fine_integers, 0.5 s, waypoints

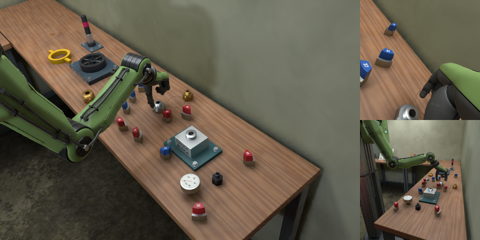R 585 -112 907, 0 0 -100, 99 12 0, 38, tips 15 11 124, 15 83 125, 6 44 74, -10 40 66. Camera -111 -706 1598, 60 44 -66, 52 -85 -9
58450,-11206,90735,-20803,-23499,36,3769,1527,1056,12443,1472,8298,12526,599,4352,7445,-1015,4014,6611

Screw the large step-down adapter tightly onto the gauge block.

58532,-10980,86850,-20892,-23494,-42,3760,1517,1032,12441,1470,8237,12526,597,4353,7455,-1015,4014,6620
